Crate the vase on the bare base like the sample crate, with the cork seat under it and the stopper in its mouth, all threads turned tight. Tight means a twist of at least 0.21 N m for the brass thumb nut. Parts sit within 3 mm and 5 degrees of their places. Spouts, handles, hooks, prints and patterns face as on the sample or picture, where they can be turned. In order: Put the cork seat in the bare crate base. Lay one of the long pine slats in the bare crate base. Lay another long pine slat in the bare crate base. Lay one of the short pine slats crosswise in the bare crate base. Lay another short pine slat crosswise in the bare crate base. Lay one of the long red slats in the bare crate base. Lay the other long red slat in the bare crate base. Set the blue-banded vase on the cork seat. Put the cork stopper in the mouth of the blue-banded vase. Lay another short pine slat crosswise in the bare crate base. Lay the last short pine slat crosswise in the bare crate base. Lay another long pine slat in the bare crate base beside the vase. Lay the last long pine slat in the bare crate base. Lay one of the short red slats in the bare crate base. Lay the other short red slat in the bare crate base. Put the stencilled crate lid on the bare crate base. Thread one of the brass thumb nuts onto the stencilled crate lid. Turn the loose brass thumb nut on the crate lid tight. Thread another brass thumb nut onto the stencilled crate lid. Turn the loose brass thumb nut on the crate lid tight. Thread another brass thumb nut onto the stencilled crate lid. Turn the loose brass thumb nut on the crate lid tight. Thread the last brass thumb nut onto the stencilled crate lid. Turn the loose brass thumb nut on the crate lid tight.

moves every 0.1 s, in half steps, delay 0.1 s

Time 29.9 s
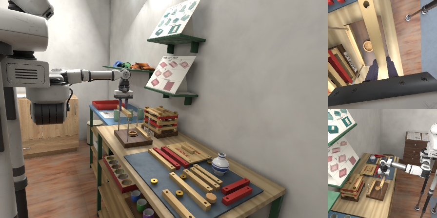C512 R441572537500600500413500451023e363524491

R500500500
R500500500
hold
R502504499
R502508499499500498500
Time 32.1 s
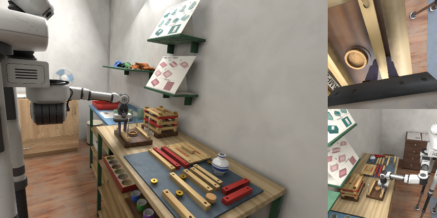C512 R441611537501600500413501451023e362543494

hold
hold
hold
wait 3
R500490500
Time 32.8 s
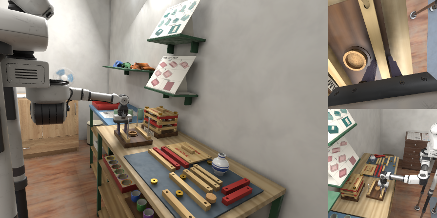C512 R442612537501600500413501451034e362544494

R500476500
R500454500
R500436500
R500426500
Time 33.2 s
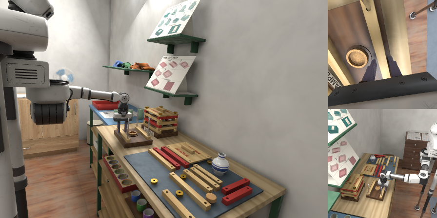C512 R442605537501600500413501451034e362540493

R500428500
R500444500
R500464500
R500484500
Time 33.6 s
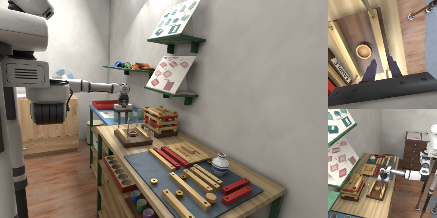C512 R442593537501600500413501451034e362534493

hold
hold
hold
B504499500
B516497500
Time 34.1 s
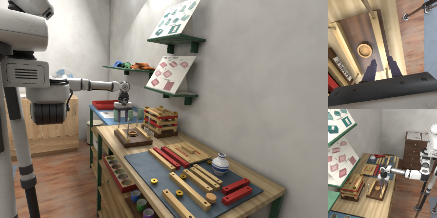C512 R442591537501600500413501451034e362533493

B532494500
B545491500
B550490499
B546491499
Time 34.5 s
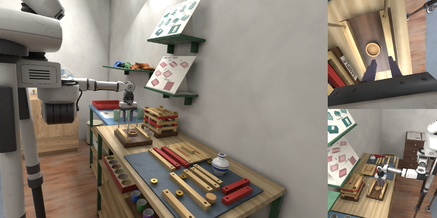C512 R455591542501600500413501451034e377533499

B533494500
B516497500
hold
hold
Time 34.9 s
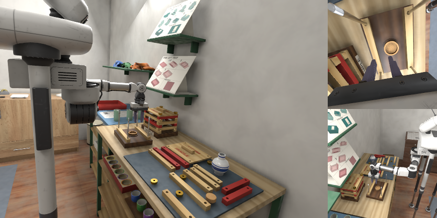C512 R467591547500600500413500451034e386533503

hold
hold
hold
hold
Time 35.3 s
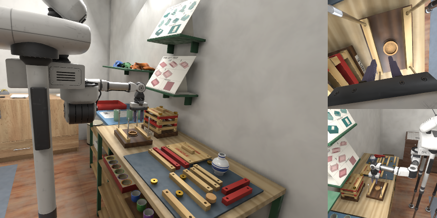C512 R466591547501600500413501451034e386533502

R504488489
R509472476
R517450453
R522432436
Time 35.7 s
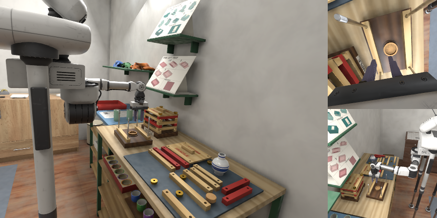C512 R467588545501600500413501451034e386532502

R528424424500498500500
R529430422
R528450429
R522472442
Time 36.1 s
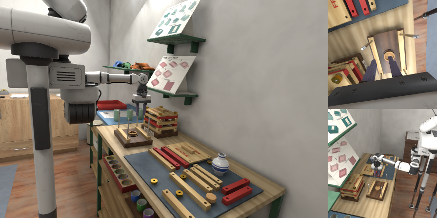C512 R472574530501600501413501450034e386523500

R519492450
R519500450
R526508430500498500500
R534514408
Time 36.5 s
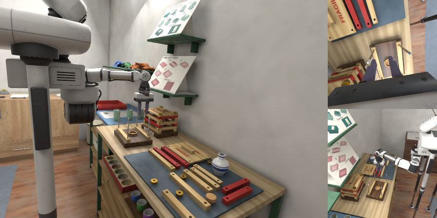C512 R476570518501600500413501450034e387520500

R541518394
R541520394
R541520394497498499500
R540522393
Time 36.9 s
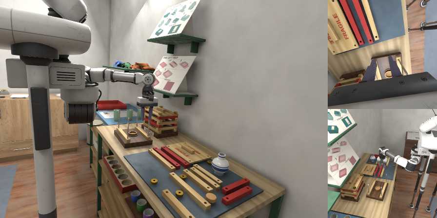C512 R484574498501600501414501449034e393518502

R540522393500498500500
R540522393
R540520393e586514521
R540520393e596520519
